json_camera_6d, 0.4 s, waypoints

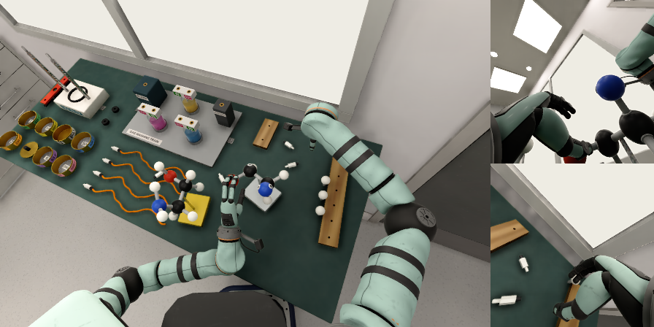R 219 -70 829, 4 59 81, 48 -72 50, 47, tips 12 10 104, 18 69 105, 4 69 105. L -19 61 744, 27 -79 56, 35 62 71, 53, tips 12 -6 104, 18 -71 105, 3 -72 105. Base. Camera 850, -13 -46 -88
{"right": {"position": [0.219, -0.070, 0.829], "rotation": [-0.877, -0.367, 0.309, 0.478, -0.722, 0.500], "gripper": 0.047, "thumb": [0.012, 0.010, 0.104], "index": [0.018, 0.069, 0.105], "middle": [0.004, 0.069, 0.105]}, "left": {"position": [-0.019, 0.061, 0.744], "rotation": [0.900, -0.002, -0.437, 0.345, 0.616, 0.708], "gripper": 0.053, "thumb": [0.012, -0.006, 0.104], "index": [0.018, -0.071, 0.105], "middle": [0.003, -0.072, 0.105]}, "base": [0.000, 0.000, 0.000]}

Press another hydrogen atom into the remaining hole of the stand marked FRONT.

{"right": {"position": [0.292, -0.100, 0.876], "rotation": [-0.918, -0.285, 0.277, 0.378, -0.841, 0.388], "gripper": 0.047, "thumb": [0.012, 0.009, 0.104], "index": [0.018, 0.069, 0.105], "middle": [0.003, 0.069, 0.105]}, "left": {"position": [0.006, 0.054, 0.769], "rotation": [0.901, -0.034, -0.433, 0.359, 0.618, 0.699], "gripper": 0.053, "thumb": [0.013, -0.006, 0.104], "index": [0.018, -0.071, 0.105], "middle": [0.003, -0.073, 0.105]}, "base": [0.000, 0.000, 0.000]}
